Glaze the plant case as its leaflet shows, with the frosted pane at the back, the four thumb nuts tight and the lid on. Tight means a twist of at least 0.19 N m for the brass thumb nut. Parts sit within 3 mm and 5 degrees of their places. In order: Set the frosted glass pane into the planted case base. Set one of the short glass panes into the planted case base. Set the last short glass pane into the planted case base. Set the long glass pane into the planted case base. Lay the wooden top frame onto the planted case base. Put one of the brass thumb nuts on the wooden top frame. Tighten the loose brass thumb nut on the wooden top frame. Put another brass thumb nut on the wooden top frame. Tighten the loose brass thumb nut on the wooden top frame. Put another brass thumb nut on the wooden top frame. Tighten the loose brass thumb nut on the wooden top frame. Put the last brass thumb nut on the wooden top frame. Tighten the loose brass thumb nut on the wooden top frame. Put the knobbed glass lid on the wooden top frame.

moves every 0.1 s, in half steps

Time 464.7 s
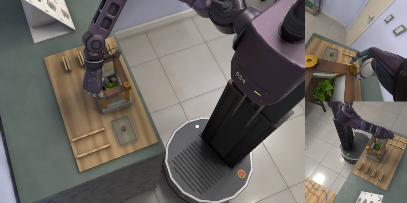C565 R461757376500600500491500400008t497524605i527551606m505537558r492534552l482534546e497674438

Rt509511499i494489497
Rt510507500i494491497
Rm500500501
R502498499t509505499i494492497r500500501
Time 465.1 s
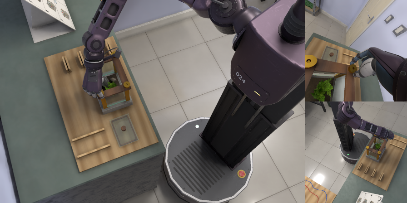C565 R460757376500600500491500400003t501528605i525549606m505537558r492534552l482534547e497674438

Rt510505499i494492497
Rt510505498i493492496
Rt510506498i493492496
Rt510507497i494491496
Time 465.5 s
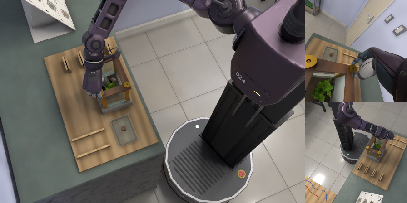C565 R460757376500600500491500400007t505524605i518552606m505537559r492534553l482534547e497674438

Rt510509498i496491497
Rl500500501
Rt505499500i498501500
Rt504496500i499504500
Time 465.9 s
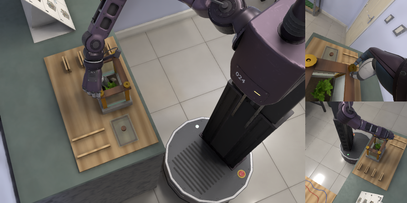C565 R460757376500600500491500400010t511522605i513553606m505537559r492534553l482534548e497674438

Rt503494500i499505500
Rt499496500i501503500
Rt492499500i507501500
Rt486504500i512496500
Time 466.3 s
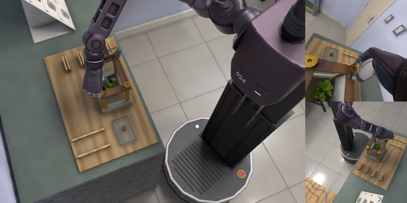C565 R461757376500600500491500400017t510517605i515558606m505537559r492534553l482534548e497674438

Rt486507500i513493500
Rt492508500i508493500
Rt501510500i500491499
Rt507511499i494490497
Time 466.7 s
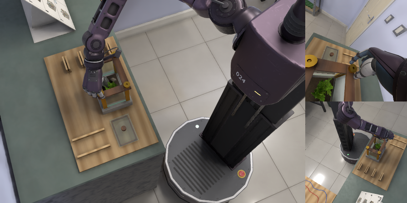C565 R461757376500600500491500400006t498525605i527550606m505537559r492534553l482534548e497674438

Rt509511499i493489497
Rt509505499i495492497
Ri495492497
Rt509504499i494492496
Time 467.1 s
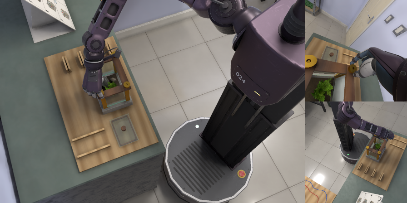C565 R460757376500600500491500400003t502528605i524550606m505537559r492534553l482534548e497674438

Rt510505499
Rt510506498i494492496
Rt511507498i494492497
Ri494491497
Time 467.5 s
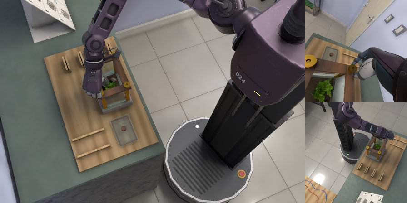C565 R460757376500600500491500400008t506524605i518552606m505537559r492534553l482534548e497674438

Rt510509497
hold
Rt504497500i499502500
Rt503494500i499505500
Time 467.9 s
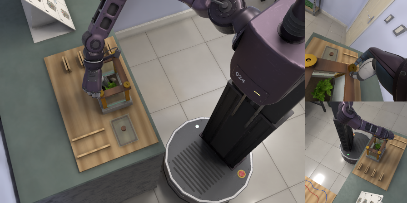C565 R460757376500600500491500400010t511522604i513554606m505537559r492534553l482534548e497674438

Rt501495500
Rt496497500i505503500
Rt489502500i511498500
Rt486506500i514494500
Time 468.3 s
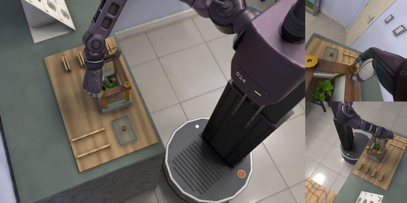C565 R461757376500600500491500400017t508518605i518558606m505537559r492534553l482534548e497674438

Rt489508500i510493500
Rt497508500i503492499
Rt504510500i496490498
Rt508511499i493489497
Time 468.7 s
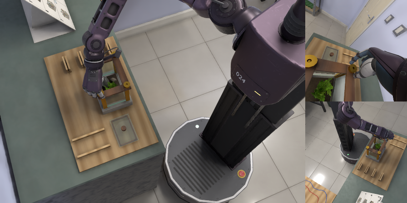C565 R461757376500600500491500400003t500527605i526549605m505537559r492534553l482534548e497674438

Rt509506500i494491498
Ri495492497
Rt509505499i494492497
Rt509505498
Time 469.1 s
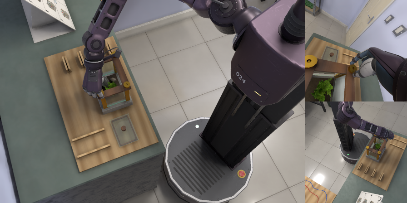C565 R461757376500600500491500400004t502527605i524550606m505537559r492534553l482534548e497674438

Rt510506498i494492496
Rt510507498i494492496
Rt510508497i494491496
Rt509509497i495491497
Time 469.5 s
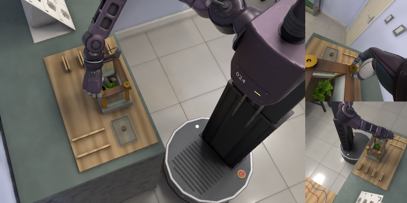C565 R460757376500600500491500400009t509523605i517553606m505537559r492534553l482534548e497674438

hold
Rt503499500i498501500
Rt502496500i499504500
Rt501495500i499505500
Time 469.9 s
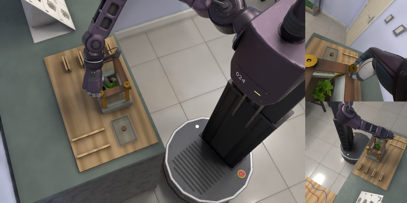C565 R460757376500600500491500400013t513520605i513555606m505537559r492534553l482534548e497674438

Rt497497500i502503500
Rt490500500i508500500
Rt486504500i513495500
Rt486507500i512493500
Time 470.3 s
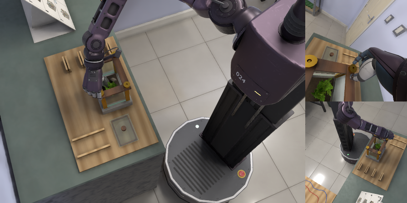C565 R461757376500600500491500400015t505519605i521556606m505537559r492534553l482534548e497674438

Rt493508500i506492499
Rt502510500i499491499
Rt508511499i494489497
Rt510507500
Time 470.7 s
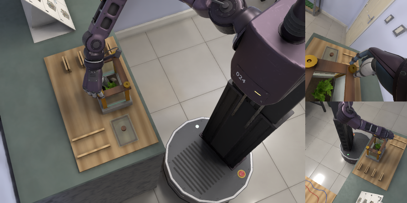C565 R461757376500600500491500400001t500528605i526548606m505537559r492534553l482534548e497674438

hold
Rt509504499i495493497
Rt509505499i494493497
Rt510505498i493493496
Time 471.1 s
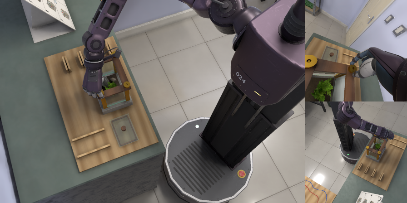C565 R460757376500600500491500400004t503526605i523550606m505537559r492534553l482534548e497674438

Rt510506498i493493497
Rt510507498i494492497
Rt510509497i495491497
hold
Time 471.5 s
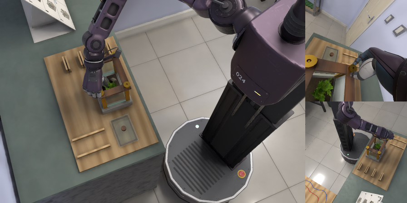C565 R460757376500600500491500400010t509522605i515553606m505537559r492534553l482534548e497674438

Rt504500500i497501500
Rt503498500i499503500
Rt502496500i499505500
Rt499496500i500504500
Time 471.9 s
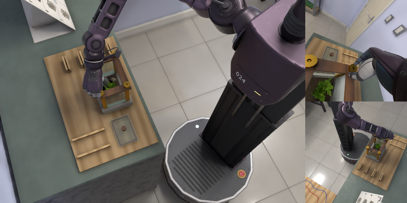C565 R461757376500600500491500400014t513520605i513556606m505537559r492534553l482534548e497674438

Rt493498500i506502500
Rt487503500i512497500
Rt486507500i514494500
Rt491508500i509493500
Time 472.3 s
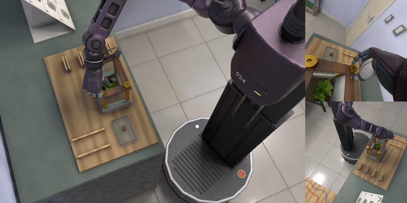C565 R461757376500600500491500400013t501520605i524555606m505537559r492534553l482534548e497674438

Rt499509500i501492499
Rt506511499i495489497
Rt508511499i493489497
Rt508505499i494492497
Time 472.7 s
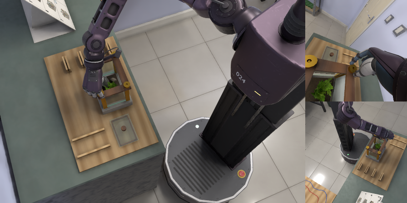C565 R461757376500600500491500400002t501528605i525548605m505537559r492534553l482534548e497674438

Rt509505499
Rt509505499i495493497
Rt510505499i495493497
Rt510506498i494493497
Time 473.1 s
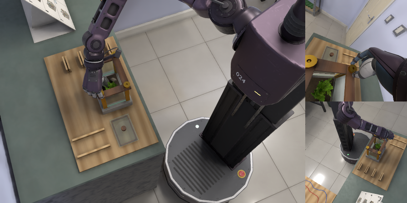C565 R461757376500600500491500400005t503525605i522550606m505537559r492534553l482534548e497674438

Rt511507498i494492497
Ri494491497
Rt509510497i496491497
Rt508511497
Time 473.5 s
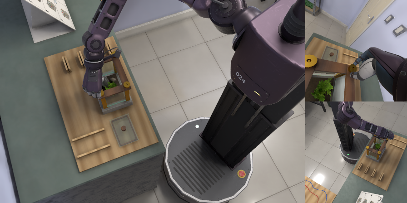C565 R460757376500600500491500400010t510522605i514553606m505537559r492534553l482534548e497674438

Rt504499500i499502500
Rt502496500i499505500
Rt501496500
Rt496497500i503503500
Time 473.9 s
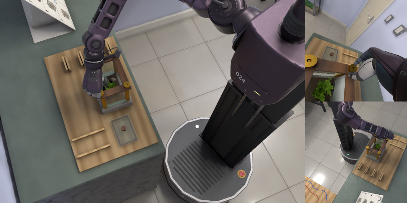C565 R461757376500600500491500400015t513519605i513557606m505537559r492534553l482534548e497674438

Rt489501500i509499500
Rt485505500i513495500
Rt487507499i511494499
Rt496509499i505492499
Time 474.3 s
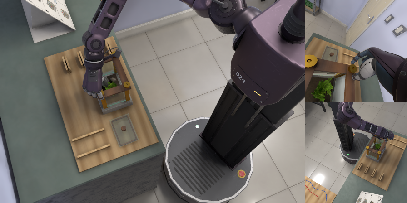C565 R460757376500600500491500400011t499521605i525553606m505537559r492534553l482534548e497674438

Rt504510499i498491498
Rt509511500i494489498
Rt509506500
hold
